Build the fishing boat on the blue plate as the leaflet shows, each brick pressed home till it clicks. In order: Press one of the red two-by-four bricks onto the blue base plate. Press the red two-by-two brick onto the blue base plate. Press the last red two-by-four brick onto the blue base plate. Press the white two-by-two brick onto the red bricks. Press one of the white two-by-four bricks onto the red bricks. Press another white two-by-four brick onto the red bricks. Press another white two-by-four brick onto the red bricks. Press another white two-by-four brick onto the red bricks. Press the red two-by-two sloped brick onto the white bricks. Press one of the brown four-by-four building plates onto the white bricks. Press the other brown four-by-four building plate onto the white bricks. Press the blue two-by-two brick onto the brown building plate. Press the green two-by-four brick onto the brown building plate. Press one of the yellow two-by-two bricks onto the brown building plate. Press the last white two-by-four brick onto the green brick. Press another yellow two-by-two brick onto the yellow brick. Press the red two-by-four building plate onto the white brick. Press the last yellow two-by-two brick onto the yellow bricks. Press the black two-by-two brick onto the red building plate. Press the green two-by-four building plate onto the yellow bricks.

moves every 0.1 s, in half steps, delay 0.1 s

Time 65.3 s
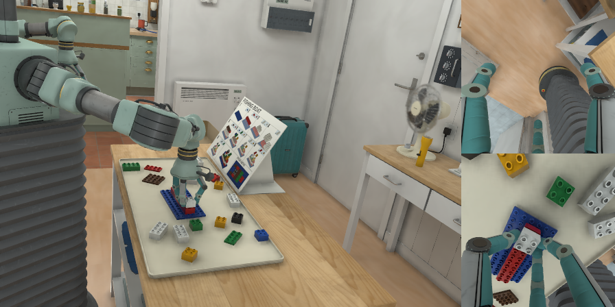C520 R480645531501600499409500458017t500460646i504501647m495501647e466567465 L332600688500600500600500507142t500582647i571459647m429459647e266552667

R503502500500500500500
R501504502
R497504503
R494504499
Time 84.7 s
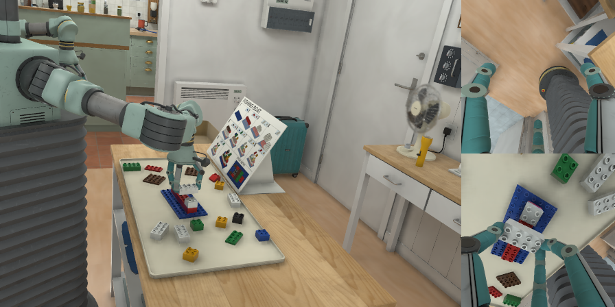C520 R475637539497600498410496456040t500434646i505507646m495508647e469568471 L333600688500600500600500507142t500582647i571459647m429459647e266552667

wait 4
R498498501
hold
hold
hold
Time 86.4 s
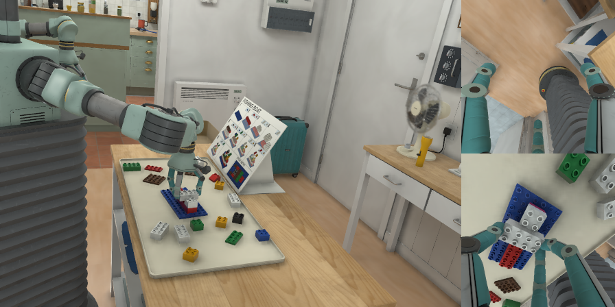C520 R476643539496600499411496455040t500434646i506507646m495508647e469570471 L332600688500600500600500507142t500582647i571459647m429459647e266552667

R499508498
R499504498
hold
hold
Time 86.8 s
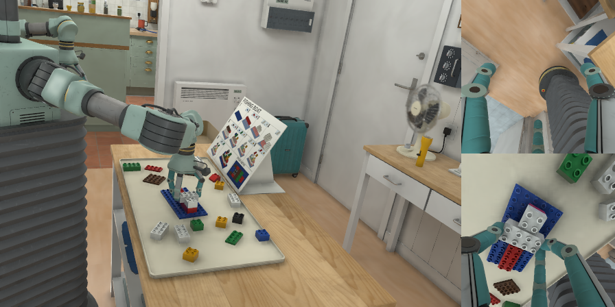C520 R476644539497600499411497455040t500434646i506507646m495507647e469570471 L332600688500600500600500507142t500582647i571459647m429459647e266552667

R499502498500500500500
hold
hold
hold
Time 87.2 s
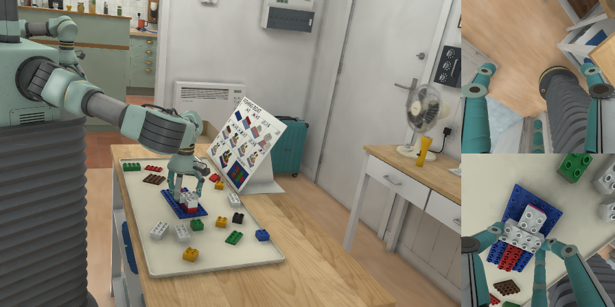C520 R476644539497600500411497455040t500434646i506507646m495508647e469570471 L332600688500600500600500507142t500582647i571459647m429459647e266552667

R499502496
hold
R498502494
hold
R499508496498500501500
R497516497497500503500
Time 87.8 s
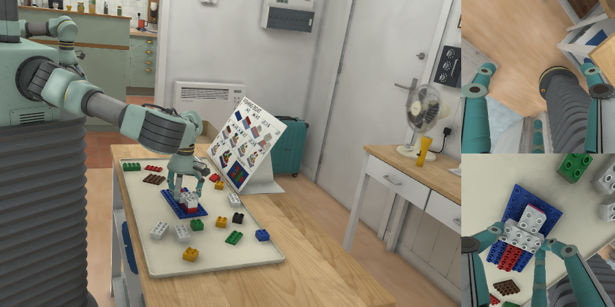C520 R476644539497600500411497455040t500434646i505507646m495507647e469570470 L332600688500600500600500507142t500582647i571459647m429459647e266552667

R497524497497500505500
R498526494495502507500
R498524494t500535498i474481476m527480475
hold
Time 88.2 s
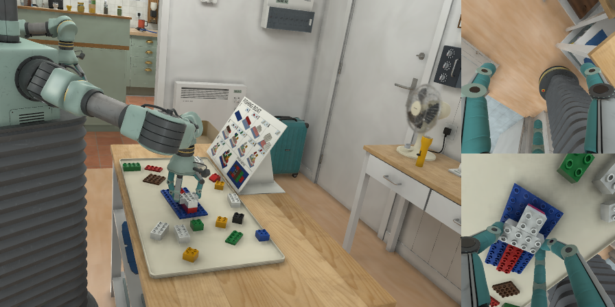C520 R476645539497600499411497455040t500434645i505507646m495507646e469571471 L332600688500600500600500507142t500582647i571459647m429459647e266552667

R498522494497500505500
hold
hold
hold
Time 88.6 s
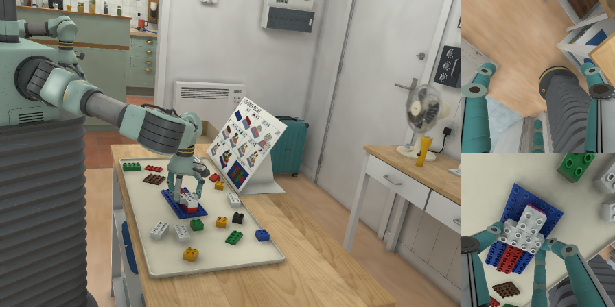C520 R476646539497600499410497456040t500434645i506507646m495507646e469571471 L332600688500600500600500507142t500582647i571459647m429459647e266552667

R499510496498500504500t500526500i479485484m521484483
R500500497498500501500t500509501i492495496m508494496
R500498497500500500500t500499500i501500500m499500500
R500498497t500498500i502501500m499501500
R499498498t500497500i502501499m498501499
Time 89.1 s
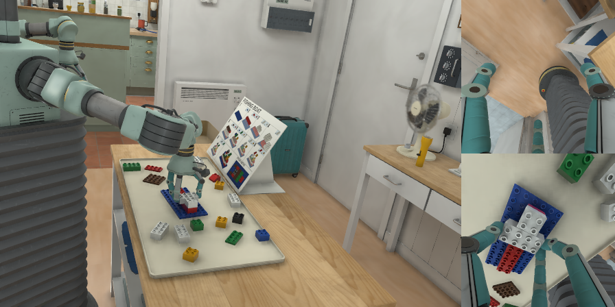C520 R476645539498600499410497456045t500432645i507509647m494509647e469571471 L333600688500600500600500507142t500582647i571459647m429459647e266552667

R499492498t500496499i503501499m497501499
R497476497t500493500i519508499m480508499
R497456493500496500500t500488500i532515500m464516499
R494440474500486500500t500489502i539519502m458520501
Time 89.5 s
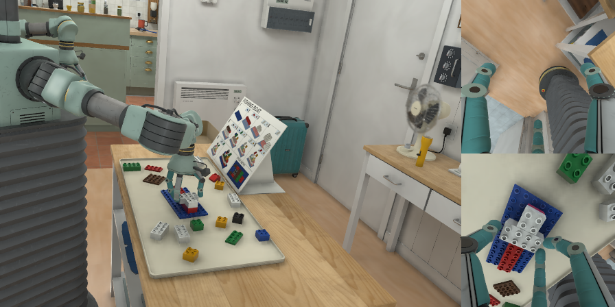C520 R476643538497600499411497455072t500423645i523516646m477516646e468570470 L333600688500600500600500507142t500582647i571459647m429459647e266552667

R489434452500476500500t500495501i539521500m460521500
R484444430502466499500t500499501i533518499m471516500
R479460417502458499500m481511499
R478476410502454499500
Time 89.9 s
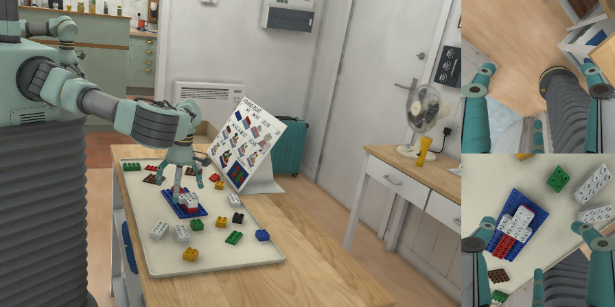C520 R474633529498600500419498441139t500418646i565538647m436538647e463563461 L332600688500600500600500507142t500582647i571459647m429459647e266552667

R478486407502452499500
R478492407502452499500i501500500
R478496407502452499500e433454436
R477500408500452500500
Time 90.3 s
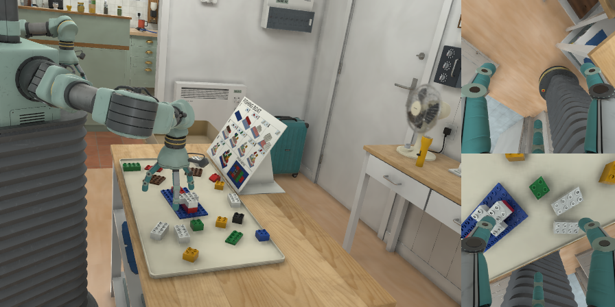C520 R470632514499600500439499421142t500417646i568540646m432540646e452553449 L332600688500600500600500507142t500582647i571459647m429459647e266552667

R477504408502452499500
R477512408502452499500
R478522410502454499500
R482538421499460498500t500501500
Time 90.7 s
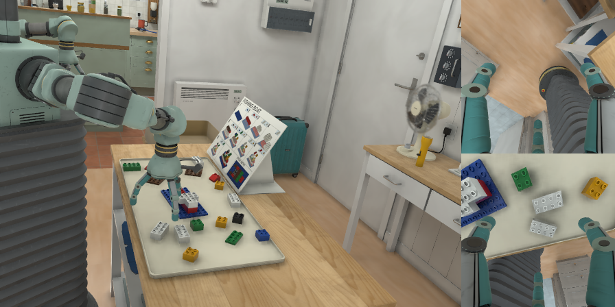C520 R467634499500600500463500407142t500417646i568539646m432540646e440546440 L332600688500600500600500507142t500582647i571459647m429459647e266552667

R485552437499468498500t500503500
R491556461499480498500t500503500
R495548478500490500500
R498530494
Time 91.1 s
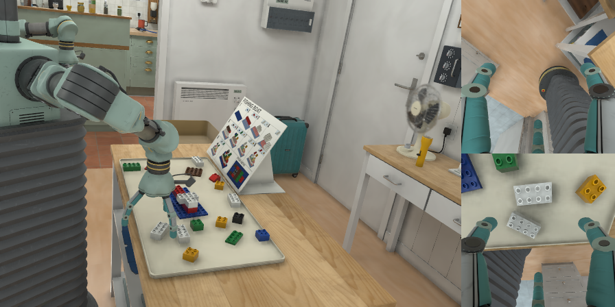C520 R465642491500600500477500403142t500421646i568539646m432540646e437544439 L332600688500600500600500507142t500582647i571459647m429459647e266552667

hold
R497502500
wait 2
Rt500499500i493496501m507495501
Ri484491504m515490504
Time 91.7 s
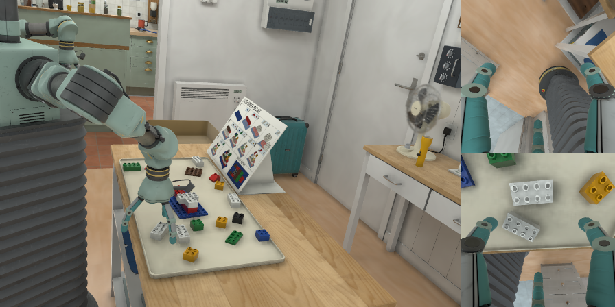C520 R465645490500600500477500403142t500421646i568539646m432540646e438545439 L332600688500600500600500507142t500582647i571459647m429459647e266552667

Ri484491504m516491504
Ri484491503m516491503
Ri484491501m516491501
R499498498i484491500m516491500
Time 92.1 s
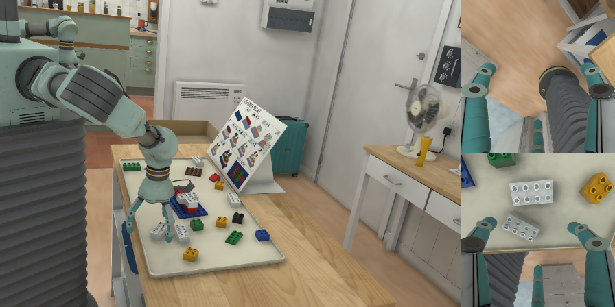C520 R465645490500600500477500403114t500420647i550529651m450529651e438545439 L333600688500600500600500507142t500582647i571459647m429459647e266552667

Ri484491499m516491499
Ri486492499m514492499
Rt500499500i488493499m512493499
Rt500498500i489493499m511493499
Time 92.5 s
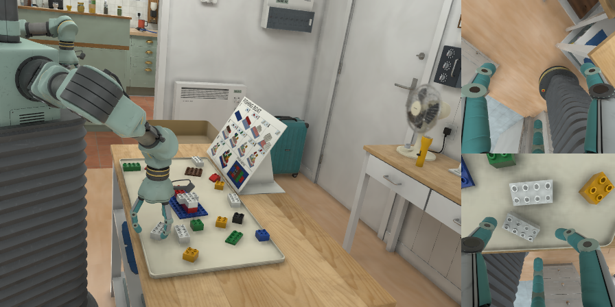C520 R465645490500600500477500403089t500420647i533519650m467519650e438545439 L332600688500600500600500507142t500582647i571459647m429459647e266552667

Rt500497500i489493499m511493499
Rt500497499i489494498m511494498
Ri489494498m511494498
Ri492495498m509495498
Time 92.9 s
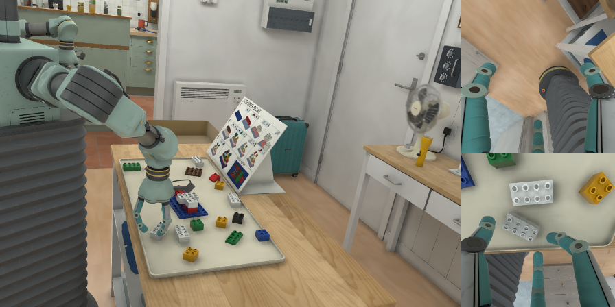C520 R465645490500600500477500403071t500417646i520512649m480512649e438545439 L332600688500600500600500507142t500582647i571459647m429459647e266552667

R500506500
R503520497500498500500
R503532497e515522506
R503534497
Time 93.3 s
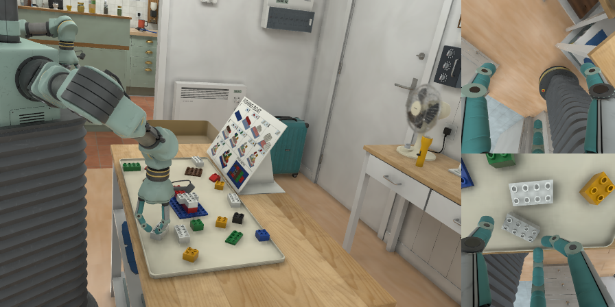C520 R465646490500600500477500403059t500416646i513507647m488507647e439545440 L332600688500600500600500507142t500582647i571459647m429459647e266552667

R500524500
R500512500
hold
hold
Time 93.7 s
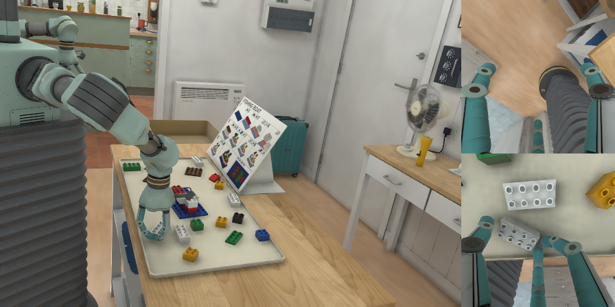C520 R466651490500600500478500402058t500416646i512507647m489507647e441548440 L333600688500600500600500507142t500582647i571459647m429459647e266552667

hold
Rt500517501i495497500m505497500
hold
Rt500516500i495497499
Rt500507500i494497499m501499499
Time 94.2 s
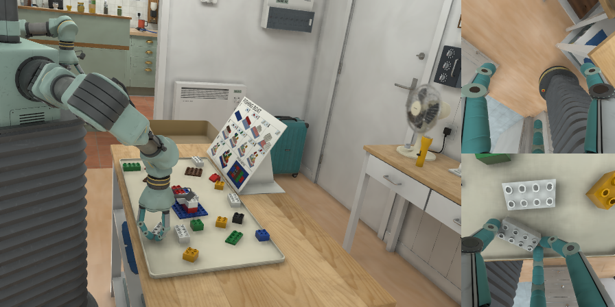C520 R466651490500600500478500402046t500429646i509506648m492505647e441548440 L333600688500600500600500507142t500582647i571459647m429459647e266552667

Rt500514501i492495495m508495495
Rt500524501i481488487m519487487
Rt500534499i474482477m528482477
Rt500536498i473480475m529480474
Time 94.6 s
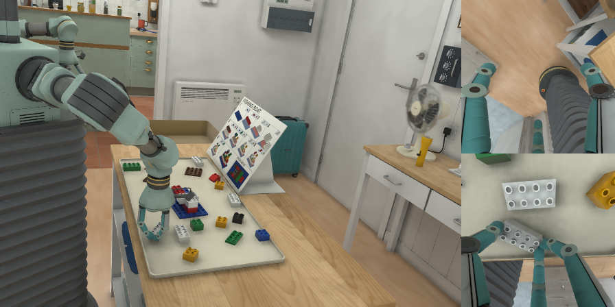C520 R465651490500600500478500402042t500432646i506507647m493506647e441548440 L332600688500600500600500507142t500582647i571459647m429459647e266552667

Rm527480475
hold
Rm526480476
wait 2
R497480500
R498460504502502499500
R500438518502508499500
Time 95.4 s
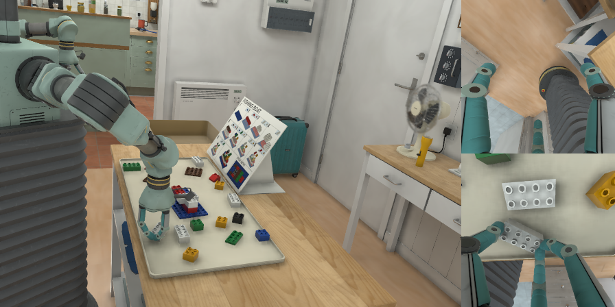C520 R465650490500600500478500402040t500433646i506507646m495507646e440547440 L333600688500600500600500507142t500582647i571459647m429459647e266552667

R503428539500518500500
R505434563500528500500i474479476m526479476
R509448581498536501500
R508464592498542501500
